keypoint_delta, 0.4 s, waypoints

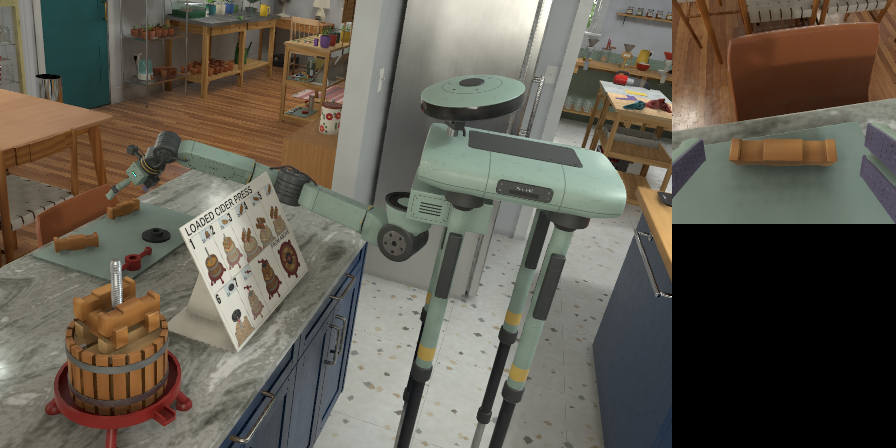R -549 721 1645, -59 75 32, 48 0 88, 120. Base. Camera 808, 5 41 91, 99 -13 0

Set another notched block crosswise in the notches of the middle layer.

R494555502498498502500498501 B500500500
